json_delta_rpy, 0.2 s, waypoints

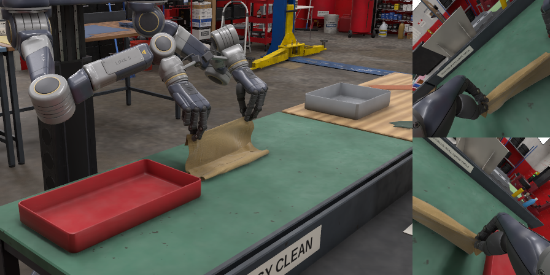R 534 -13 104, 0 0 -100, 100 0 0, 0, tips 15 37 126, 21 48 125, 7 46 126, -10 43 56, -22 42 51. L 518 212 106, -1 -1 -100, -100 0 1, 0, tips 15 -37 125, 24 -48 125, 8 -48 126, -10 -43 56, -22 -42 51. Base. Camera 1428 -901 520, -66 68 -32, 72 70 1

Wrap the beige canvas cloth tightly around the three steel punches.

{"right": {"position": {"x": 42.3, "y": -1.7, "z": -9.3}, "rotation": {"roll": 0.0, "pitch": -0.1, "yaw": 0.0}, "thumb": {"thumb_x": 2.1, "thumb_y": 28.4, "thumb_z": -11.7}, "index": {"index_x": -2.0, "index_y": -12.8, "index_z": -5.6}, "middle": {"middle_x": -1.7, "middle_y": -10.9, "middle_z": -6.4}, "ring": {"ring_x": -0.4, "ring_y": -0.5, "ring_z": 0.1}, "little": {"little_x": 0.7, "little_y": -0.7, "little_z": 0.3}}, "left": {"position": {"x": 40.7, "y": -0.7, "z": 1.2}, "rotation": {"roll": 0.0, "pitch": -0.2, "yaw": 0.0}, "thumb": {"thumb_x": 2.7, "thumb_y": -26.8, "thumb_z": -10.8}, "index": {"index_x": -4.4, "index_y": 12.0, "index_z": -4.6}, "middle": {"middle_x": -3.8, "middle_y": 11.5, "middle_z": -6.8}, "ring": {"ring_x": -0.4, "ring_y": 0.4, "ring_z": 0.0}, "little": {"little_x": 0.7, "little_y": 0.9, "little_z": 0.5}}, "base": {"forward": 0.0, "left": -0.1, "turn_left": 0.0}}
